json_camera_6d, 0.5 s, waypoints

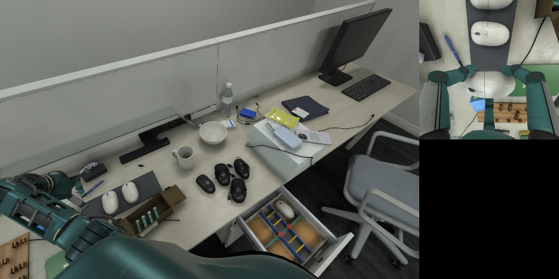R -482 226 650, 0 65 76, 8 76 -65, 64, tips 0 -39 152, 30 17 152, -41 24 152. Base. Head 41 49. Camera 1513, 0 -65 -76
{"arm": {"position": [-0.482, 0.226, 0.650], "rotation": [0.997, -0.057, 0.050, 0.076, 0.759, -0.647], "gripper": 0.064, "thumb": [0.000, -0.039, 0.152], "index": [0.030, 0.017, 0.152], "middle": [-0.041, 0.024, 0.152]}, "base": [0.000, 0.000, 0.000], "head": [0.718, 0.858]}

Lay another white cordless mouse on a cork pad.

{"arm": {"position": [-0.454, 0.170, 0.659], "rotation": [0.894, 0.380, -0.236, -0.440, 0.654, -0.615], "gripper": 0.049, "thumb": [0.000, -0.031, 0.150], "index": [0.016, 0.014, 0.148], "middle": [-0.024, 0.016, 0.149]}, "base": [0.000, 0.000, 0.000], "head": [0.717, 0.858]}
